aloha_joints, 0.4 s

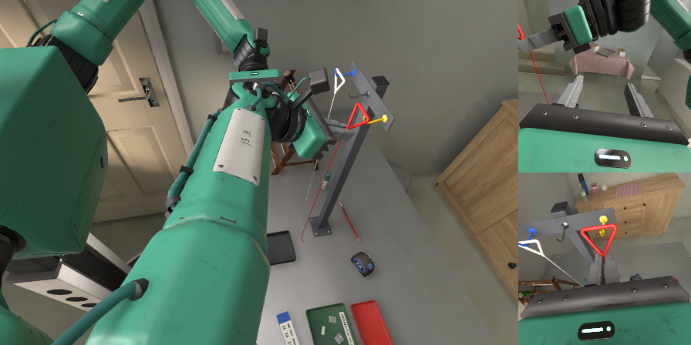R joints 121 24 -112 114 45 -63 -80, 658 -10 583, 88 19 -44, 19 -98 -5, 4. L joints 127 49 -137 117 -143 -39 -124, 505 69 563, -2 -99 -11, -100 2 -2, 70. Torso joints 810. Camera 461 -351 934, 6 60 -80, 99 -11 0
[2.213, 0.847, -2.390, 2.047, -2.493, -0.679, -2.171, 0.63, 2.120, 0.424, -1.951, 1.985, 0.782, -1.102, -1.389, 0.03, 0.810]

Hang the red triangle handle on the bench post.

[2.213, 0.847, -2.391, 2.047, -2.494, -0.679, -2.171, 0.63, 2.034, 0.403, -1.988, 1.955, 0.526, -1.130, -1.291, 0.00, 0.810]
